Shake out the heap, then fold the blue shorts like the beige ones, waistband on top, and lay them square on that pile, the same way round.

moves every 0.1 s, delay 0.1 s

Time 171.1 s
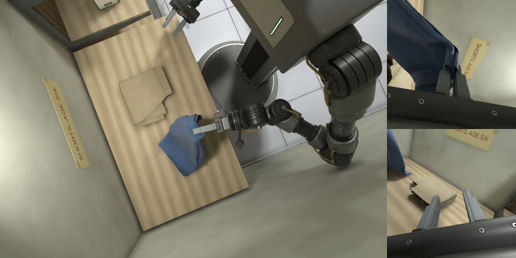C586 R476764365442503418431444547040e565730446 L500745268404517476485402491007e621737253

Le505503508
L501501495e508504513
Le508503512
hold
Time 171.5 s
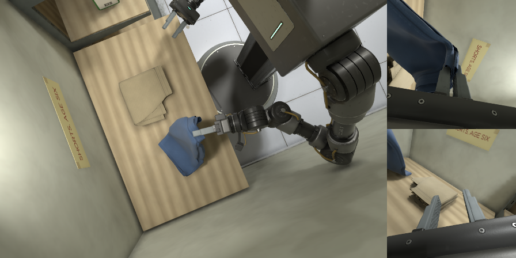C586 R476763363442504419432444546040e565730446 L500746266404517477485402490007e623738256

hold
hold
hold
hold
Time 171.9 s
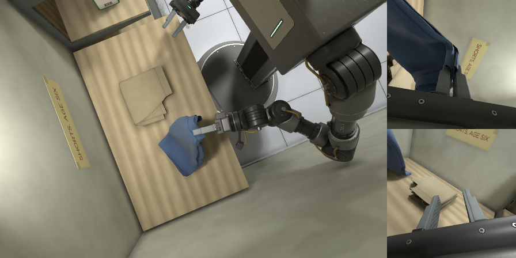C586 R476764363442503419431444546040e565730446 L500746266404517477485402490007e623738257

hold
hold
hold
hold
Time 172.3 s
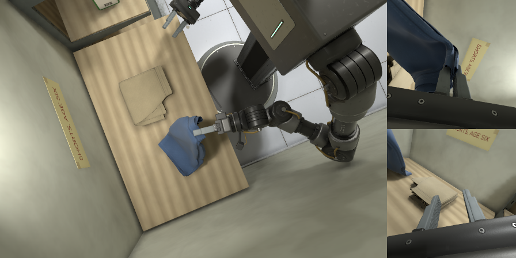C586 R476763364442503418431444546040e565730446 L500746267404517477485402490007e624738257

hold
hold
hold
hold
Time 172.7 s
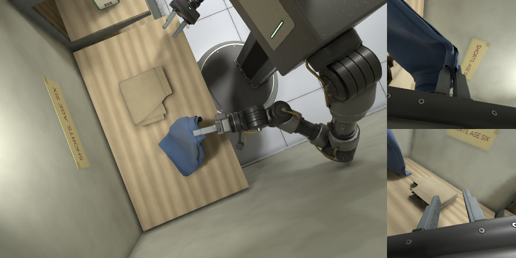C586 R476763363442503418432444546040e565730446 L500746266404517477485402490007e624738257

hold
hold
hold
hold
hold
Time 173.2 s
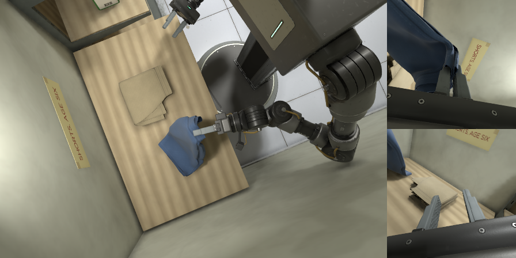C586 R476763363442503418432444546040e565730446 L500746266404517477485402490007e624738257

hold
Le507504515
Le512508529
Le513509535
Le510509536
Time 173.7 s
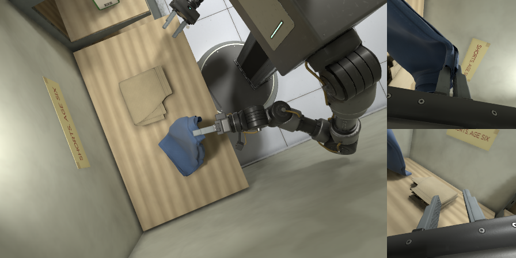C586 R476763363442503418432444546040e565730446 L500746266404517477485402490007e627741267

Le508508538
Le505508539
Le502507539
Le499506541
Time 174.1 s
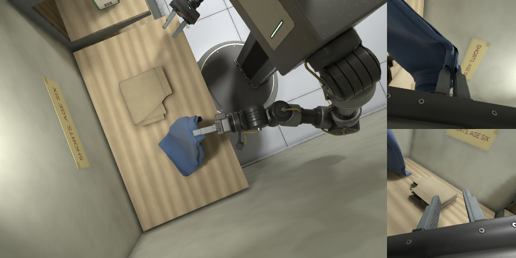C586 R476764363442503418432444546040e565730446 L500746266404517476485402490007e629744283

Le497505534
hold
hold
hold
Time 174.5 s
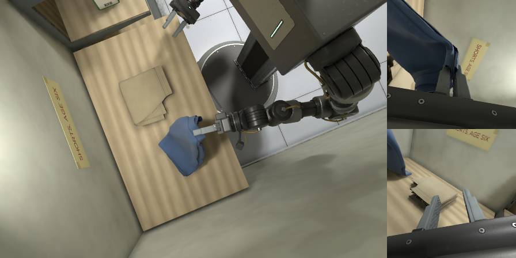C586 R476763364442503418432444546040e565730446 L500746266404517476485402490007e629745292

hold
hold
hold
hold
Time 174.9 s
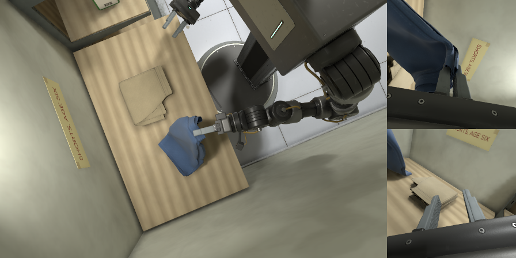C586 R476763363442503418432444546040e565730446 L500746266404517477485402490007e629745292

L498499499
L495497498
L491494498500501500500
L488492497
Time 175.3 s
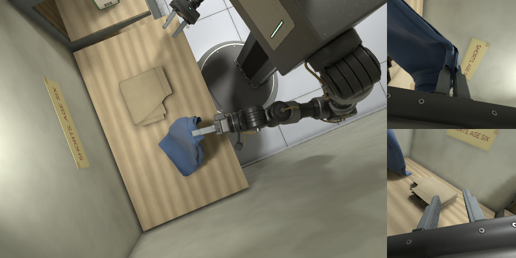C586 R476763363442503418432444546040e565730446 L498745266404517477485402490007e626746291

L484490495
L481488495500501500500
L479487494
L479486494499502500500
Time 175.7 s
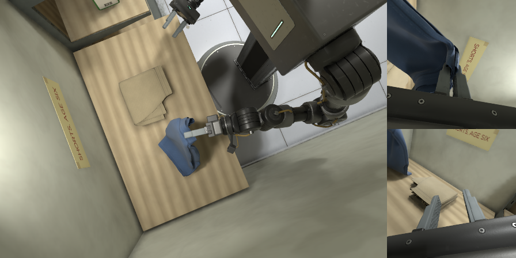C586 R476763363442503418432444546040e565730446 L490740263404517478485402490007e617749286

L478485495
L478485495500502500500
L480486496
L481486497500501500500
